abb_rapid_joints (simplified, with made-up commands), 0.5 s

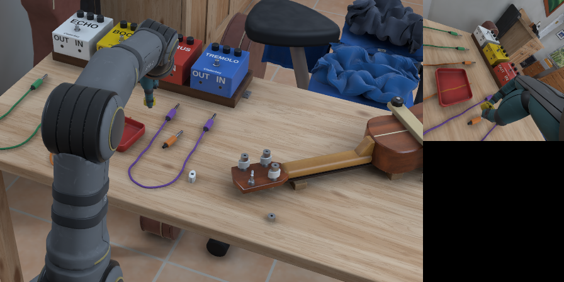R joints -24 5 3 101 15 39 -24, 456 242 135, -1 -1 -100, 74 67 -1, 2, tips 13 29 105, 13 49 105, 6 38 53. Torso joints 404. Base. Camera -300 -484 878, 62 47 -63, 63 -77 5
MoveAbsJ [-23.8,5.5,2.7,101.4,14.6,38.6,-24.5], v10, fine, tool0;
g_MoveTo 2.1;
Set_thumb [12.8,28.6,104.6];
Set_index [13.2,49.0,105.4];
Set_middle [5.9,37.6,52.9];
Set_torso [403.8];
Set_base [0.0,0.0,0.0];

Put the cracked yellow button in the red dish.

MoveAbsJ [-45.6,18.6,-3.2,94.8,-8.6,30.3,15.6], v300, fine, tool0;
g_MoveTo 0.4;
Set_thumb [13.8,42.3,99.4];
Set_index [15.4,35.0,100.2];
Set_middle [5.8,37.6,52.8];
Set_base [0.0,0.1,0.0];
